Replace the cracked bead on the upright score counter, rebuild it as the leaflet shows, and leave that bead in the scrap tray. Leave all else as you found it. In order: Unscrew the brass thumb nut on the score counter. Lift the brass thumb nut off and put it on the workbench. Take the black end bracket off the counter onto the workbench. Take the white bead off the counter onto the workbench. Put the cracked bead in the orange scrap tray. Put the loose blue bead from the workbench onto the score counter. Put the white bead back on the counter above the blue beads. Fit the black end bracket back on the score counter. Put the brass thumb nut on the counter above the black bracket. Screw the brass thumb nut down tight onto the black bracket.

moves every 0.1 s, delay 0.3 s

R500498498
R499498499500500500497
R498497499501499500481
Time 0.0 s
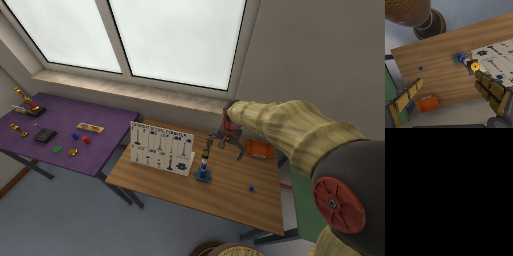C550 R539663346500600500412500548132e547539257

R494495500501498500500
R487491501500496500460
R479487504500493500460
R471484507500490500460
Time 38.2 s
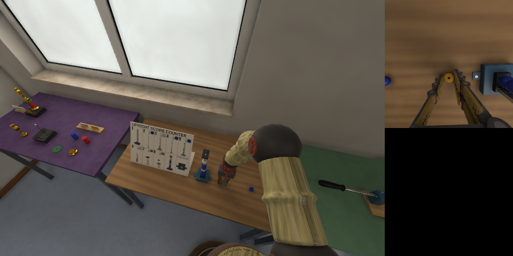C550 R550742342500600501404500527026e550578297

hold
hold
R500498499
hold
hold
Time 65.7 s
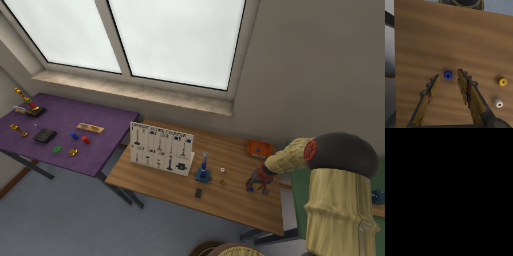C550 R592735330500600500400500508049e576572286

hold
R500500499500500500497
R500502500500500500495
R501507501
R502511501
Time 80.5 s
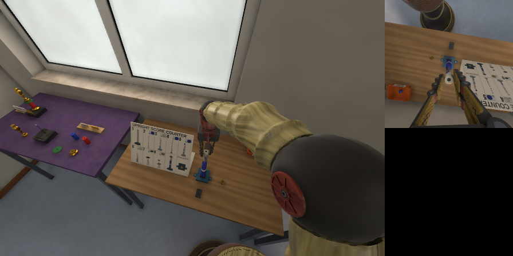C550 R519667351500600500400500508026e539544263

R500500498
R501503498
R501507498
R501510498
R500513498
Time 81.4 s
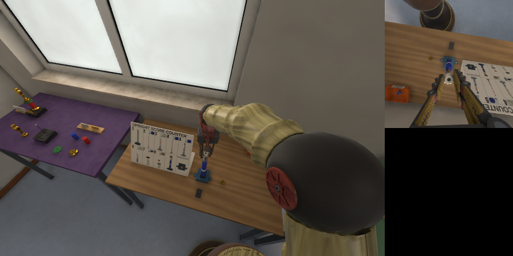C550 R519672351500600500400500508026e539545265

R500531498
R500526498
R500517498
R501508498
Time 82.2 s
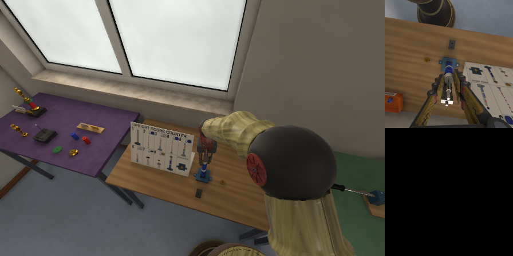C550 R519691350500600500400500508026e537552274

R500499498500500500514
hold
hold
hold
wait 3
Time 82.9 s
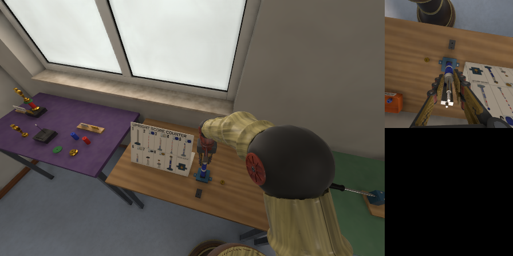C550 R519692350500600500400500508026e537553274

hold
R501496499
R501495499
R500489499
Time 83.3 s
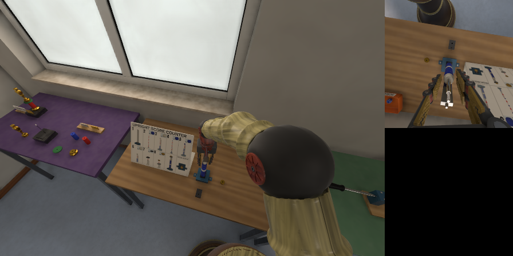C550 R519692350500600500400500508041e537553274

R500481499
R500470499
R501462498
R501456499
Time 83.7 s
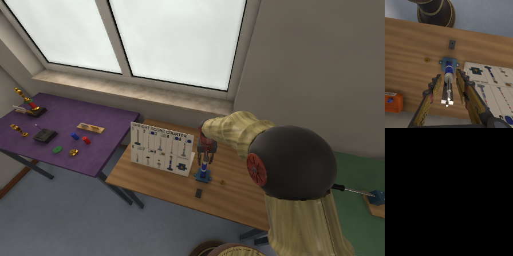C550 R519691350500600500400500508041e537552273

R501455499
R498461494500501500500
R495472483500502500500
R493491472500503500503
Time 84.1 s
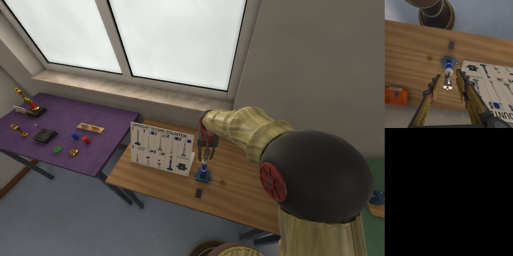C550 R519676350500600500400500508041e539546266

R491512466500503500500
R492532467499504500506
R493545473499505500500
R495552480500505501506
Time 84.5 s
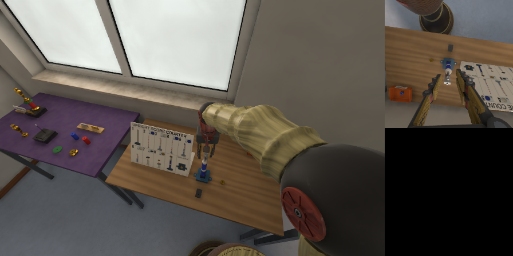C550 R517665344500600501401500510041e540541257

R497554484500505501500
R497554486500504500503
R497555486500504500500
R497555487501505501500
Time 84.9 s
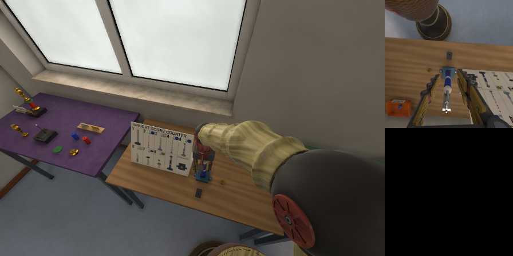C550 R514683334500600500401500517048e537544259

R498555487501505501500
R498553488501504501504
R498551489501504500500
R498544492
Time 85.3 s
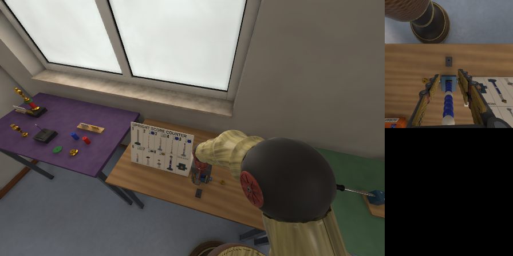C550 R512707329500600500403500523051e533553270

R499535495501501501500
R500522498
R501511499
R501503500
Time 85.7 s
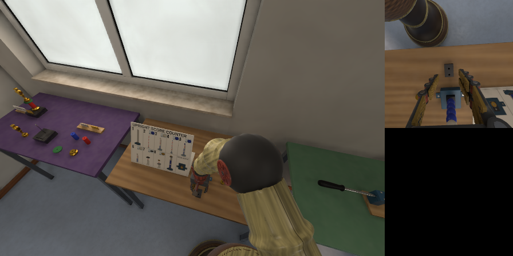C550 R511729324501600500404501529055e527566281

R500500499500500500500
hold
R500498499
hold
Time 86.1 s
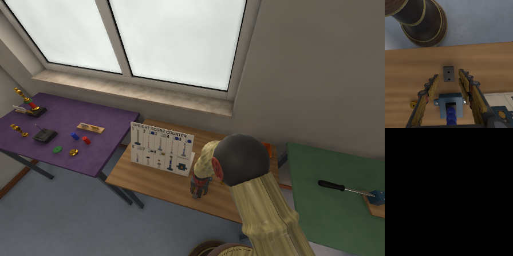C550 R511736324500600500404500529055e526571284

R501499499
R501501499
R500505499500500500496
R500509499
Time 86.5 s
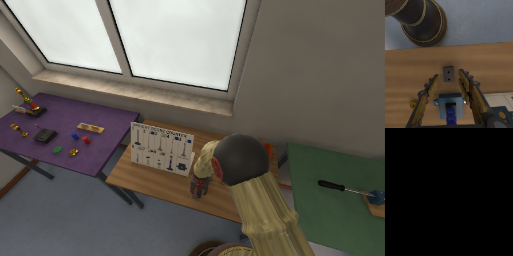C550 R511736324500600500404500529055e526571285

R500512498500500500495
R501512498
R500509499501499500474
R500505499
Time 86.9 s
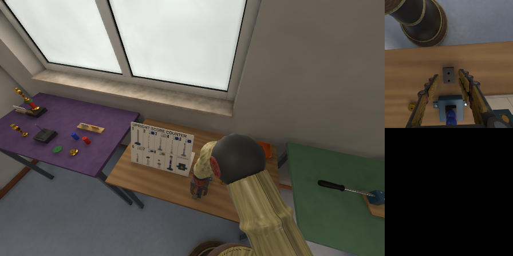C550 R511739324500600500404500529054e525573286

R500501499
hold
hold
hold
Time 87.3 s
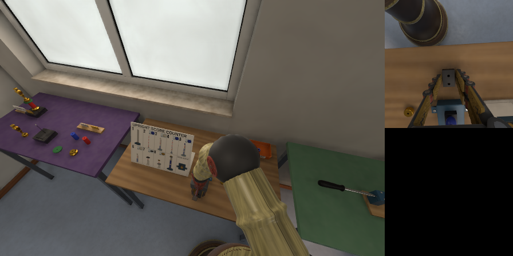C550 R511743324500600500404500528036e524576288

hold
R501499499500500500490
hold
hold
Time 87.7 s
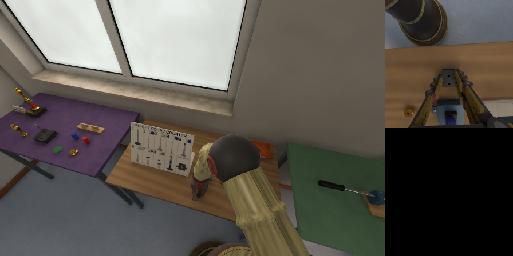C550 R511743324500600500404500528033e524577289

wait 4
R500497499
R500493499
R500484499
R500474499
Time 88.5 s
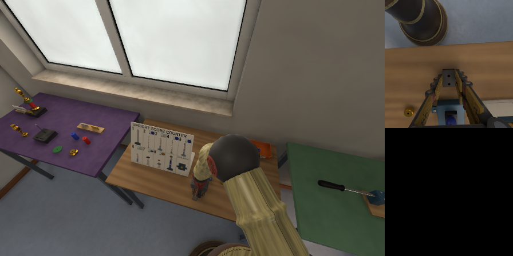C550 R511743324500600500404500528033e524577289

R501461500
R501452501
R501445503
R501443504
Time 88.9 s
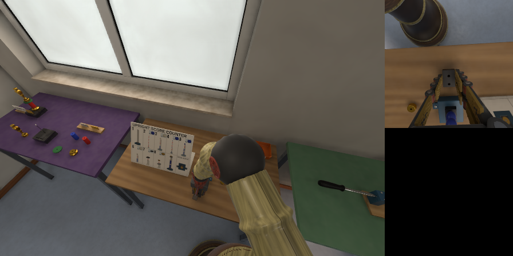C550 R511738324500600501404500528033e526572285

R502441505
R502441505
R502441505
R502441505
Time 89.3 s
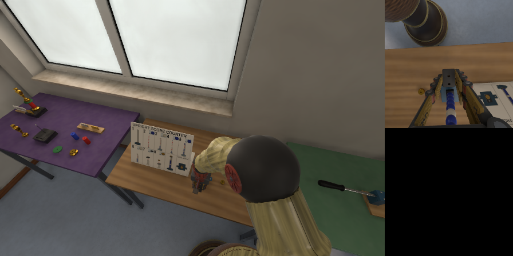C550 R512716326500600501404499528033e530558273

R502441507
R502442510
R504445516
R507449524
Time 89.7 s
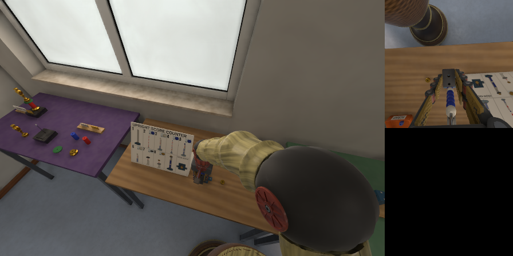C550 R512692328500600501404499528033e536546260

R510458534
R511469539
R511485538
R510498532
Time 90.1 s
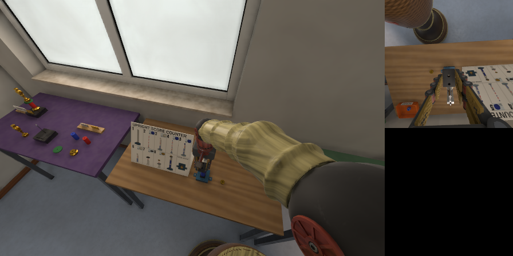C550 R514670335500600501404499528033e540540253

R507510518
R503513506
R501510499501499500500
R500504498
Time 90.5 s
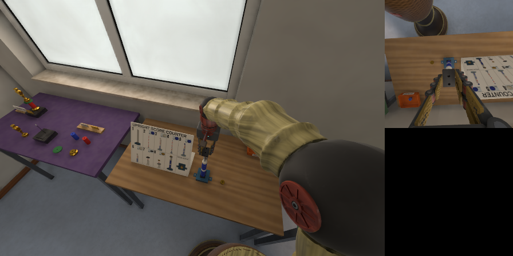C550 R518662350500600499404500528033e540542261

R500501499
hold
hold
hold
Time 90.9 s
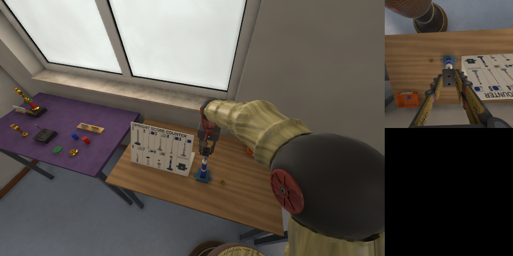C550 R519667352500600500404500527033e540544264

R501499498
R501501498
R500505498
R500507498
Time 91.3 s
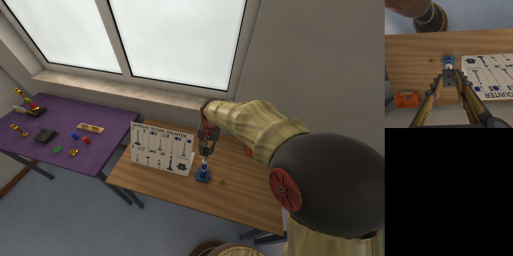C550 R519667352500600500404500527033e540544264

R500508498
R501507499
R501507499
R500506498
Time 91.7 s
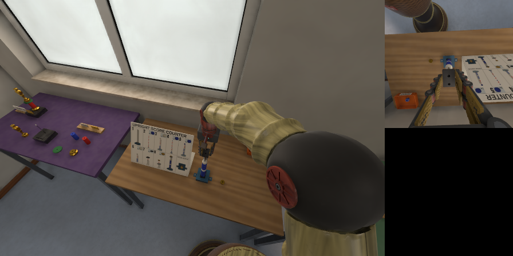C550 R519670352500600500404500527033e539545265

R500504498
hold
R501499498
hold
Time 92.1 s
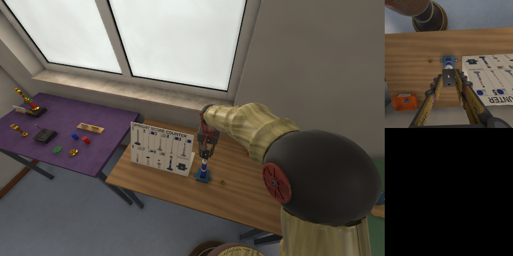C550 R519674352500600500404500527033e539546267

hold
hold
R500499499500500500514
hold
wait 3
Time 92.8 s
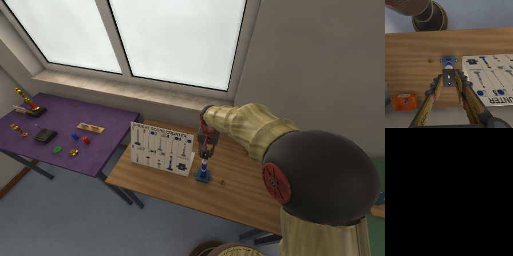C550 R519674352500600500404500527033e539546267

hold
R501497498
R501495498
R501489498
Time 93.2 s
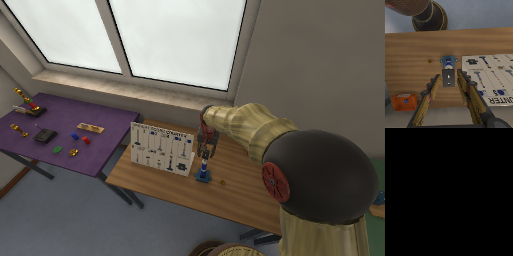C550 R519674352500600500404500527047e539547267

R500481499
R504472498
R512466495
R524471490
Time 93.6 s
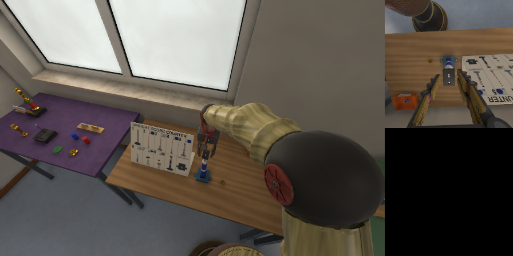C550 R519672352500600500404500527047e539546266

R537487486
R541509486
R535530488
R525545490
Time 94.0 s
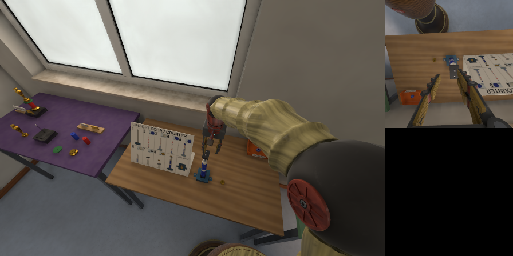C550 R526661350499600501404499527047e542542259

R516552493
R512554494
R511555494
R512554494
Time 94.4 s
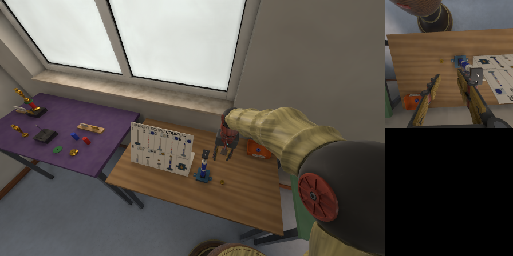C550 R539675346499600500404499527047e546543260

R512554493
R512555494
R511555494
R510553495
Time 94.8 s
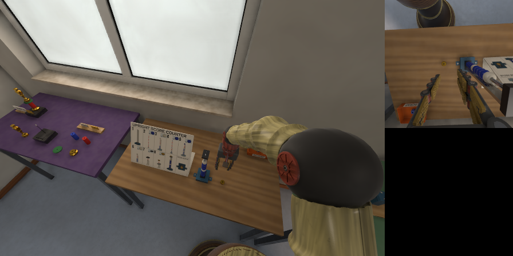C550 R544698344500600499404500527047e547551271

R508551496
R506545496
R504535497
R502522498
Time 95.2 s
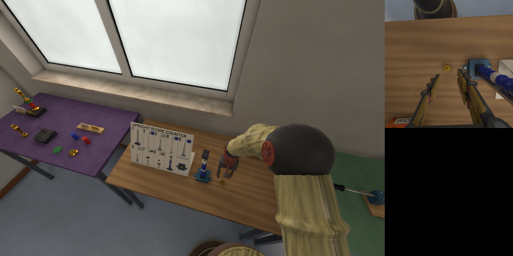C550 R548721342500600499404500527047e549562284

R500511499
R499503499
R500500498
hold
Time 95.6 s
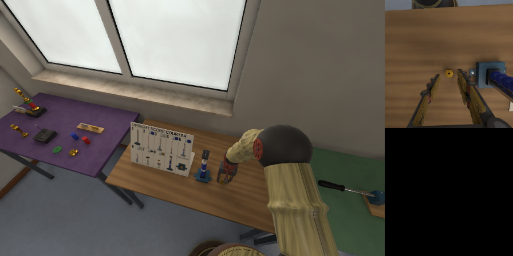C550 R550735341500600500404500527047e550573292

hold
hold
hold
hold
R499498500
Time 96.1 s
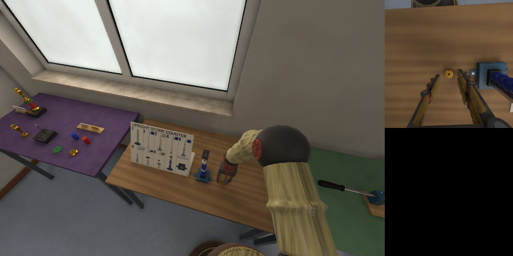C550 R550736341500600500404500527047e550574293

hold
R500499499
hold
hold
R501500499
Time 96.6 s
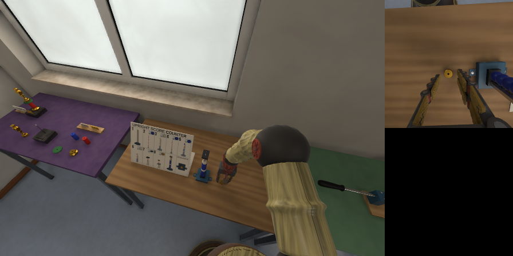C550 R549736342500600500404500527047e550574293

R500502499500500500497
R500507498
R501510498500500500496
R501512498
R501511499501500500476
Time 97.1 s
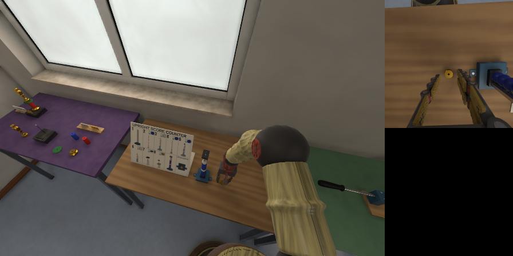C550 R550737342500600500404500527047e550574294

R500508498
R500503498
hold
hold
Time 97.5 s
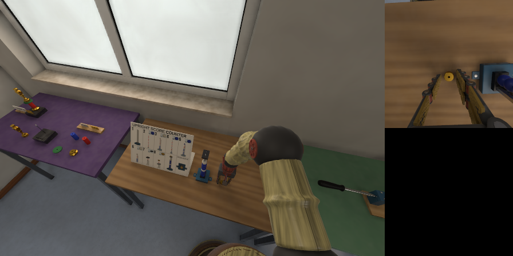C550 R550742341500600500404500527040e550578296

hold
hold
R500499499500500500490
hold
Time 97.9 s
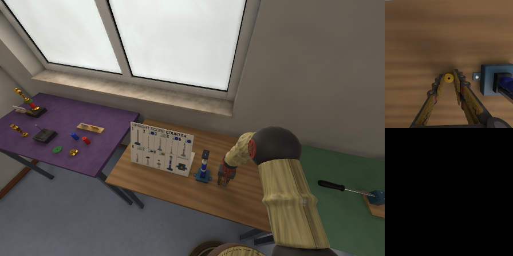C550 R550743341500600500404500527026e550579297

hold
hold
hold
hold
R500497499
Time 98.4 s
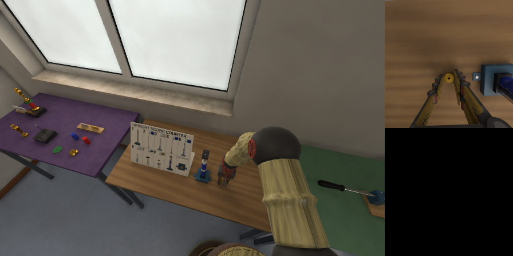C550 R550743341500600500404500527026e550579297

R500494499
R501485499
R501475499500499500500
R499464500500492500500
R497457500500482500500
R495452501500467500500
